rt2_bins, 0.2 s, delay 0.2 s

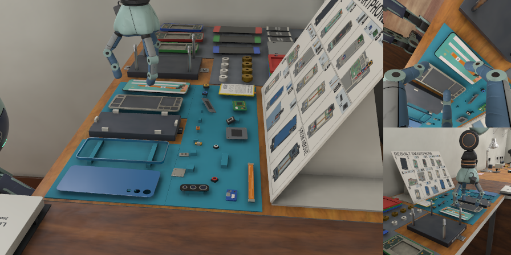R 340 106 56, 0 0 -100, 99 16 0, 78, tips 0 -48 146, 41 23 147, -41 23 147. Base. Camera 559 -768 399, -11 87 -47, 99 12 0

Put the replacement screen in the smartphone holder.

0 127 135 123 128 128 118 111 128 128 128 128 128 128 128 128 128 128 128 128
